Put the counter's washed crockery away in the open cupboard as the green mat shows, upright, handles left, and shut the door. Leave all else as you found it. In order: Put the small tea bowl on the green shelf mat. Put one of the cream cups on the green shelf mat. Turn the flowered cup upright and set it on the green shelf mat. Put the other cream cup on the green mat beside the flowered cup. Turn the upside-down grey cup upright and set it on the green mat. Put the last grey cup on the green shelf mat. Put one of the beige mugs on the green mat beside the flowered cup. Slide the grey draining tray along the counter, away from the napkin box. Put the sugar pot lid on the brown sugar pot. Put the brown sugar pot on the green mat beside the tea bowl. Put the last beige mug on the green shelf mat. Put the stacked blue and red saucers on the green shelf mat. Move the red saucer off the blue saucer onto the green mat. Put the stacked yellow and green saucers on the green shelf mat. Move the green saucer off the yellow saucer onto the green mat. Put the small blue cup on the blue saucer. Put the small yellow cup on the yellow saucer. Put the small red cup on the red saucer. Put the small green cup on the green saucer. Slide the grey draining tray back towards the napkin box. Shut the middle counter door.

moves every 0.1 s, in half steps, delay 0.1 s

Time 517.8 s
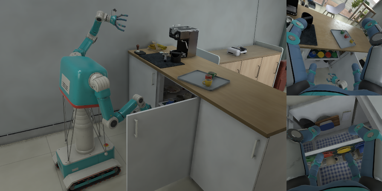C526 R520769712545581537536445576068t500459623i542500624m500541623r459500623e446750647 L465595791597524504524405479120t500567623i566500623m500434623r433500623e385636829

R500498503 L500498503
hold
hold
hold
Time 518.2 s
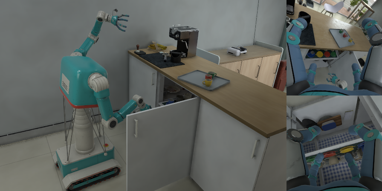C526 R520769710546581536537446575068t500459623i542500624m500541623r459500623e444750646 L466595790597524502524405479120t500567623i566500623m500434623r433500623e387636829

hold
L496498499
hold
hold
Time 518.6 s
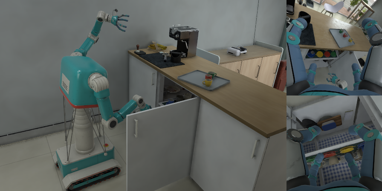C526 R520769710546581536537446575068t500459623i542500624m500541623r459500623e444750646 L467596790597524502524405479120t500567623i566500623m500434623r433500623e387636829

B500500500
R501494504500498500500
R503490514500494500500e517496500
R505484524501492501500e532494498
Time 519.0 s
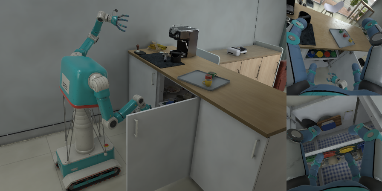C526 R521768711545581537536446576068t500459623i542500624m500541623r459500623e446750646 L467596790597524502524405479120t500567623i566500623m500434623r433500623e387636829

R506478534501488501500e548490499
R511474541499484501500e562484499
R513468544497480503500e575476500
R516464544496480504500e585468501
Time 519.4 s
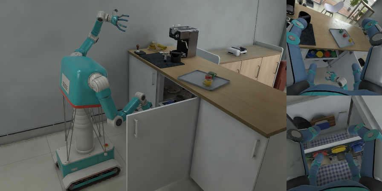C526 R523764718541582540530446579068t500459623i542500624m500541623r459500623e455748646 L467596790597524502524405479120t500567623i566500623m500434623r433500623e387636829

R520460539493480504500e595458503
R525454532487480504500e602446501
R533448521485484505500e605432501
R541442509482488505500e605418501
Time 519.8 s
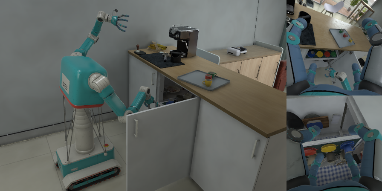C526 R527756726532586540519453586068t500459623i542500624m500541623r459500623e475739646 L467596790597524502524405479120t500567623i566500623m500434623r433500623e387636829

R551434493479492505500e602406498
R559424479477498503500e596394496
R563412466477506503500e588382493
R567400454479512505500e575376489
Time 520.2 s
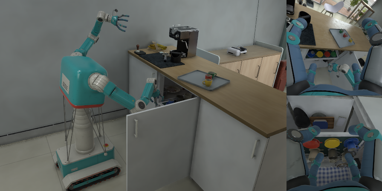C526 R539741724529592527517468593068t500459623i542500624m500541623r459500623e496719646 L467596790597524502524405479120t500567623i566500623m500434623r433500623e387636829

R568388441480518506500e562370485
R564380434483524506500e546370481
R557374427489528506500e534374474
R547372423493528507500e521382470
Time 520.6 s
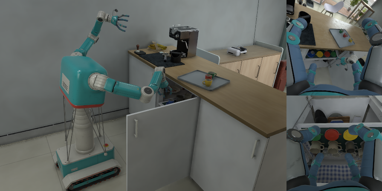C526 R553717711527596510532481593068t500459623i542500624m500541623r459500623e510691642 L467596790597524502524405479120t500567623i566500623m500434623r433500623e387636829

R538372420496530507500e511390469
R526376425499530507500e499402466
R516388426504528507500e495414465
R510398432506524506500e491424466
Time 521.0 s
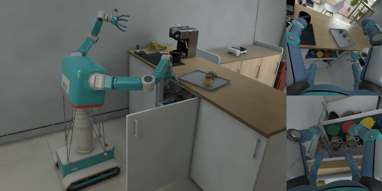C526 R561691694523597502553485584068t500459623i542500624m500541623r459500623e513667636 L467596790597524502524405479120t500567623i566500623m500434623r433500623e387636829

R505414441506520506500e490440470
R498428451506518506500e487452473
R497444460507514504500e490462479
R497460472506510503500e491478483
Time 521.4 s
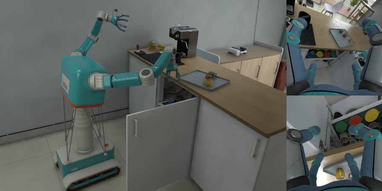C526 R561674682519598504565484574068t500459623i542500624m500541623r459500623e510653629 L467596790597524502524405479120t500567623i566500623m500434623r433500623e387636829

R498476484503506503500e494488492
hold
R497496497
hold
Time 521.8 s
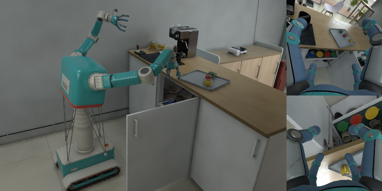C526 R561670679518598505568484571068t500459623i542500624m500541623r459500623e509650626 L467596790597524502524405479120t500567623i566500623m500434623r433500623e387636829

hold
hold
B506500499
B516500497
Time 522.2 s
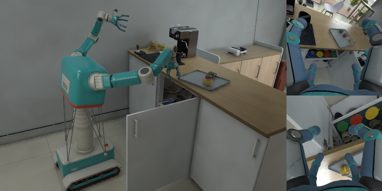C526 R561670679518598505568484571068t500459623i542500624m500541623r459500623e509650626 L467596790597524502524405479120t500567623i566500623m500434623r433500623e387636829

B527500495
B537500495
B547499494
B554499492
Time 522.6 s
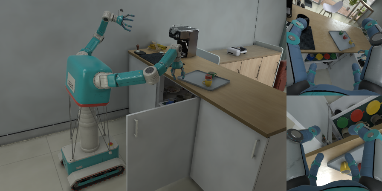C526 R572670682518598505570484570068t500459623i542500624m500541623r459500623e517650630 L480596795597524500523405479120t500567623i566500623m500434623r433500623e399636835

B560499492
B565498492
B566498491
B566498494
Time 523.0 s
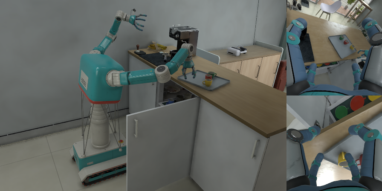C526 R594670687518598504573484567068t500459623i542500624m500541623r459500623e536650637 L508596804597524495523405478120t500567623i566500623m500434623r433500623e427636847

B564497498
B559497499
B553497503
B544497507
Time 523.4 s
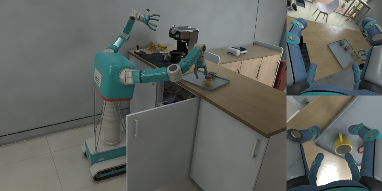C526 R616670691518598503576484563068t500459623i542500624m500541623r459500623e556650644 L536596812597524490522405476120t500567623i566500623m500434623r433500623e458636859

B534497509
B523497511
B512497512
hold
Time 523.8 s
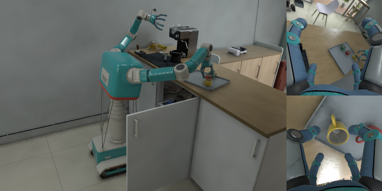C526 R628670695519598503576484563068t500459623i542500624m500541623r459500623e569650648 L548596816596524490521405476120t500567623i566500623m500434623r433500623e474636865

hold
hold
hold
hold
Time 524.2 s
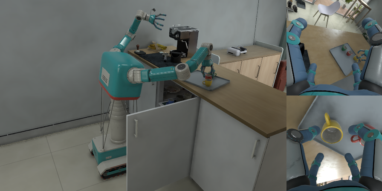C526 R629670697519598503575484564068t500459623i542500624m500541623r459500623e571650651 L547596818597524491522405477120t500567623i566500623m500434623r433500623e472636866

hold
R503506497500500503500t500498500i501500500m500502501r498500500 B500500500
R507518496499498507500
R511530494497498511500m500502500r498500500
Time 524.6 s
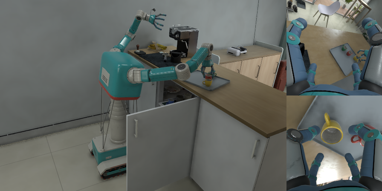C526 R629672697517598503575485564070t500458623i542500624m500542623r459500623e572650651 L547596818597524491522405477120t500567623i566500623m500434623r433500623e472636866

R510532496497498511500i501500500m500501500
R506534497497498511500
R504534496497498511500
R503532497497498511500
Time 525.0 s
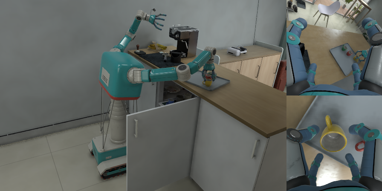C526 R631679696508600501575493566072t500457623i543500623m500543623r457500623e573653654 L547596818597524491522405477120t500567623i566500623m500434623r433500623e472636866

R500528500499500510500
R499522501500500508500
R499516499499500507500
R499506499
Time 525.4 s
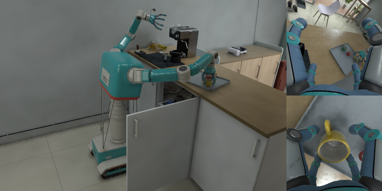C526 R631686697501600501575499566072t500457623i543500623m500543623r457500623e574656657 L547596818597524491522405477120t500567623i566500623m500434623r433500623e472636866

R499500499
hold
hold
Rt500504500i496500500m500496500r504500500
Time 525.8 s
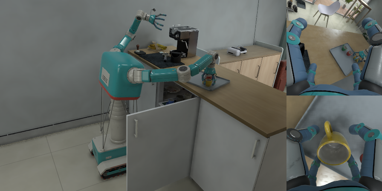C526 R631687696500600500575500566072t500457623i543500623m500543623r457500623e575656657 L547596818597524491522405477120t500567623i566500623m500434623r433500623e472636866

Rt500505500i495500500m500495500r505500500
Rt500505500i495500500m500495500r505500500
Rt500505500i495500500m500495500r505500500
Rt500505500i494500500m500495500r505500500
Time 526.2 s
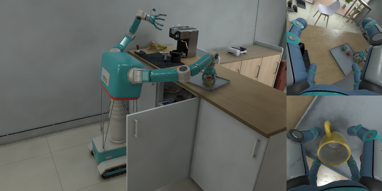C526 R631686696500600500575500566064t500462623i539500624m500539623r461500623e575656657 L547596818597524491522405477120t500567623i566500623m500434623r433500623e472636866

Rt500505500i494500500m500495500r505500500
Rt500505500i494500500m500495500r505500500
Rt500505500i494500500m500495500r505500500
Rt500505500i494500500m500494500r505500500
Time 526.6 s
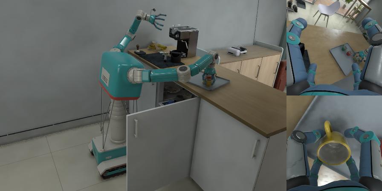C526 R631686696500600500575500566052t500468623i532500624m500534623r467500623e575656657 L547596818597524491522405477120t500567623i566500623m500434623r433500623e472636866

Rt500505500i494500500m500494500r505500500
Rt500501499i498500499m500498499r502500499
Rt500506498i490500496m500491497r509500497
Rt500511496i483500493m500483494r517500494
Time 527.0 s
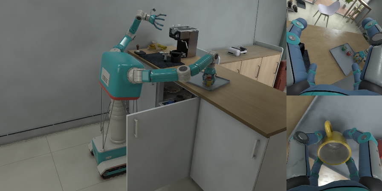C526 R631686696500600500575500566048t500470623i530500624m500531624r469500623e575656657 L547596818597524491522405477120t500567623i566500623m500434623r433500623e472636866

Rt500515495i478500491m500479492r521500492
Ri480500492
hold
hold
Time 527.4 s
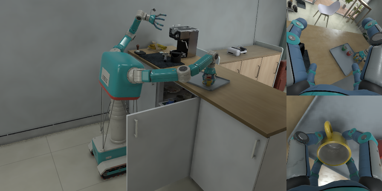C526 R631686696500600500575500566044t500472623i528500623m500529623r470500623e575656657 L547596818597524491522405477120t500567623i566500623m500434623r433500623e472636866

R499488499501500499500
R499478499501500496500e496482493 Le500500500
R497464500503500489500e491474483
R494456500503500483500e487476473
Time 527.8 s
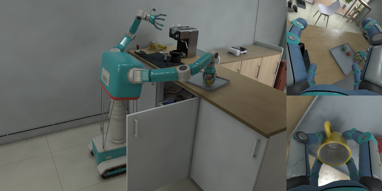C526 R631684696502600500575498566044t500472623i528500623m500529623r470500623e574655657 L547596818597524491522405477120t500567623i566500623m500434623r433500623e472636866

R490450499504500476500
R483448497505500472500
R470448493505500469500
R460452492505500469500
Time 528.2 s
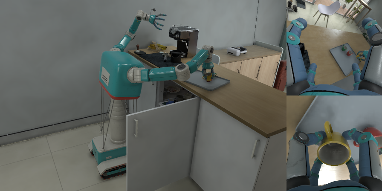C526 R629674696521598504573482566044t500472623i528500623m500529623r470500623e571650649 L547596818597524491522405477120t500567623i566500623m500434623r433500623e472636866

R457460492504500476500
R462472494504500484500
R476484496503500491500
hold
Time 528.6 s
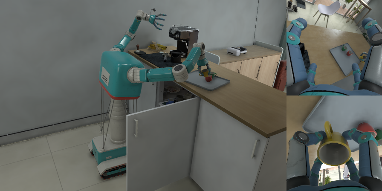C526 R622666695537593506569468565044t500472623i528500623m500529623r470500623e565648638 L547596818597524491522405477120t500567623i566500623m500434623r433500623e472636866

hold
hold
hold
B494500502
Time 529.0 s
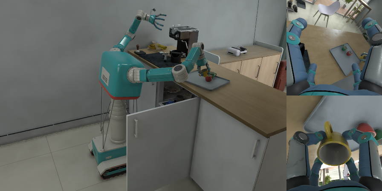C526 R621666695537593506569468565044t500472623i528500623m500529623r470500623e565648637 L547596818597524491522405477120t500567623i566500623m500434623r433500623e472636866

B483500507
B471500512
B460500515
B450500520
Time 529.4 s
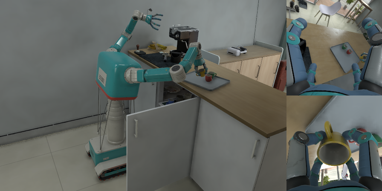C526 R614666695537593507568468566044t500472623i528500623m500529623r470500623e560648636 L537596816597524494522405477120t500567623i566500623m500434623r433500623e463636863

R497496500 B443501524
R497496500 L494496500 B438501528
B435501533
B435501534
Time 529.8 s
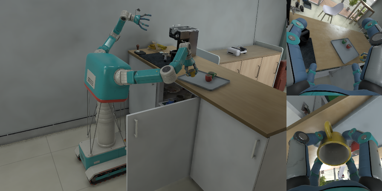C526 R594666692536593509564468570044t500472623i528500623m500529623r470500623e545648631 L509596809597524499523405479120t500567623i566500623m500434623r433500623e435636852

B437502535
B443502536
B449502538
B458502537
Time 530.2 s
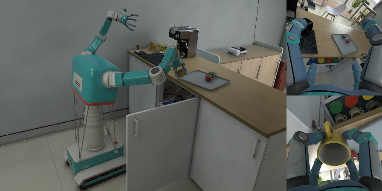C526 R573666687536593511560468573044t500472623i528500623m500529623r470500623e527648623 L482596799597524504524405480120t500567623i566500623m500434623r433500623e405636838

B469503534
B481503530
hold
hold
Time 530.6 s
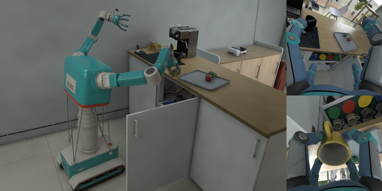C526 R564666690535593513555468577044t500472623i528500623m500529623r470500623e520648623 L467595797597524510526405481120t500567623i566500623m500434623r433500623e384636830

R501500499 L504500499
hold
hold
hold
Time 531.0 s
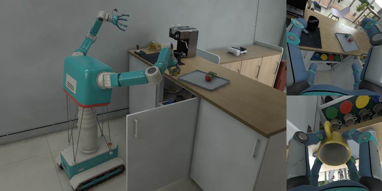C526 R564666692535593514555468577044t500472623i528500623m500529623r470500623e520648624 L466596797596524511526405481120t500567623i566500623m500434623r433500623e383636829

hold
hold
hold
hold
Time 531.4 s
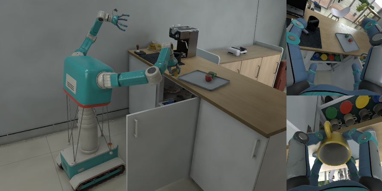C526 R564666692535593514555468577044t500472623i528500623m500529623r470500623e521648624 L466596798596524511526405482120t500567623i566500623m500434623r433500623e383636829

B500500500
R499500504
R499508513501500501500
R500520523501500504500t500514494i481499493m499481493r520499493
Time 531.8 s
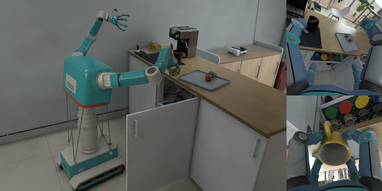C526 R564667693535593514555468577044t500472623i528500623m500529623r470500623e521648624 L466596797596524511526405482120t500567623i566500623m500434623r433500623e383636829

R502532532503500506500e513526524
R501542545506500506500e519542535
R497552555506502508500e521548542
R494564564506502508500e518556548
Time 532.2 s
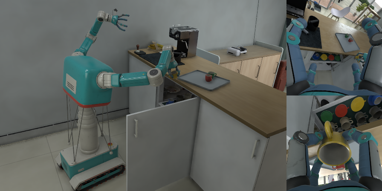C526 R565675701531594517556468576044t500472622i528500623m500530623r470500623e523653630 L466596797596524511526405482120t500567623i566500623m500434623r433500623e383636829

R490572568507502510500e515564551
R484582574509504511500e511574555
R476590577509506514500e505584561
R466600581510510515500e498594565
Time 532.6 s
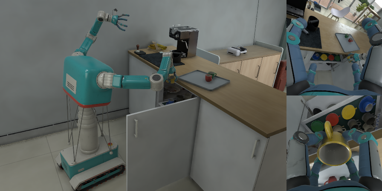C526 R562692717523595521561469573044t500472622i528500623m500530623r470500623e527666641 L466596797596524511526405481120t500567623i566500623m500434623r433500623e383636829

R459602580513514515500e488602561
R450604574514518517500e476610557
R445606569516526518500e463616553
R440606562517534517500e450622546
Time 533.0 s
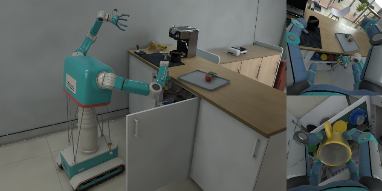C526 R553715734513595528573472563044t500472622i528500623m500530623r470500623e524688654 L466596797596524511526405482120t500567623i566500623m500434623r433500623e383636829

R437604551519540515500e436626535
R438598535520546517500e420626525
R447588518523552514500e408620514
R453584502521554510500e397612503
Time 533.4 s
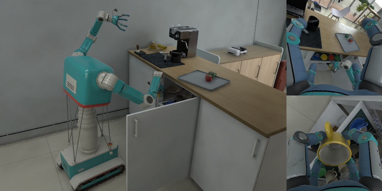C526 R540738744512592537591475532044t500472622i528500623m500530623r470500623e511715662 L466596798596524511526405482120t500567623i566500623m500434623r433500623e383636829

R462576488519554507500e394596498
R469568478517550505500e392580493
R474560472517546503500e397566489
R477554469514542500500e404552487
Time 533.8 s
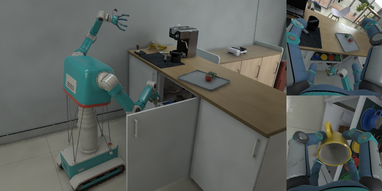C526 R533754741522587543597479492044t500472622i528500623m500530623r470500623e488736662 L466596798596524511526405482120t500567623i566500623m500434623r433500623e383636829

R480546466511538500500e411540489
R483540469510532498500e421530490
R484534471507526498500e432522490
R487526473507522498500e445516491
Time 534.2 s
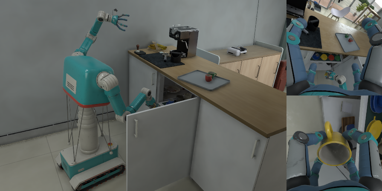C526 R529765734534583543591481464044t500472622i528500623m500530623r470500623e469745660 L466596798596524511526405482120t500567623i566500623m500434623r433500623e383636829

R490520479504518499500e456510494
R494514486503512500500e470506496
R496506493
hold
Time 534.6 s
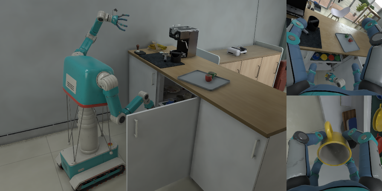C526 R527769730539582541587482453044t500472622i528500623m500530623r470500623e459748658 L466596798596524511526405482120t500567623i566500623m500434623r433500623e383636829

hold
hold
B504500499
Ri481499493m499481493r520499493 B514500497
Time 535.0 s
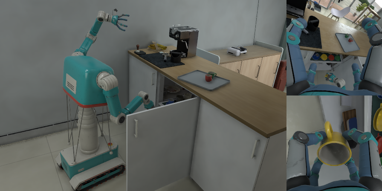C526 R528769731539582541587482454044t500472622i528500623m500530623r470500623e459748659 L466596798596524511526405481120t500567623i566500623m500434623r433500623e384636830

Ri481499493m499481493r520499493 B527500493
Ri481499493m499481493r520499493 B539499488
Ri481499493m499481493r520499493 B548499483
Ri481499494m499481493r520499493 B556498481
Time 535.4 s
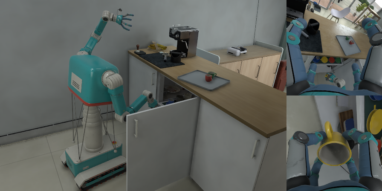C526 R541769738540582541586482452044t500472622i528500623m500530623r470500623e471748667 L481596806597524509526405481120t500567623i566500623m500434623r433500623e399636840

Ri481499494m499481493r520499493 B561497481
Ri481499493m499481493r520499493 B563497483
Ri481499493m499481493r520499493 B561496487
R499496499i481499493m499481493r520499493 B556496491
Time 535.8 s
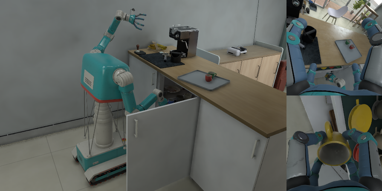C526 R562769744542582538583482448044t500472622i528500623m500530623r470500623e485748675 L506596815597524504525405480120t500567623i566500623m500434623r433500623e421636851

Ri481499493m499481493r520499493 B547495497
Ri481499493m499481493r520499493 B535495503
Ri481499493m499481493r520499493 B523495508
Ri481499493m499481493r520499493
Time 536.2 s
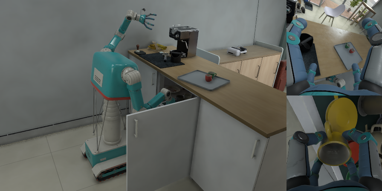C526 R578770747544582536580482443044t500472622i528500623m500530623r470500623e500748683 L526596821597524499524405479120t500567623i566500623m500434623r433500623e446636862

Ri481499493m499481493r520499493
Ri481499493m499481493r520499493
Ri481499493m499481493r520499493
Ri481499493m499481493r520499493
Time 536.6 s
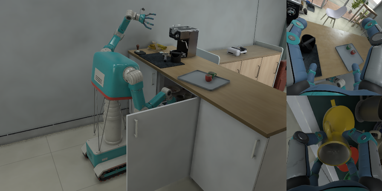C526 R579769750543582537582482446044t500472622i528500623m500530623r470500623e503748685 L524596823597524502524405479120t500567623i566500623m500434623r433500623e445636863

Ri481499493m499481493r520499493
Ri481499493m499481493r520499493
Ri481499493m499481493r520499493
Ri481499493m499481493r520499493
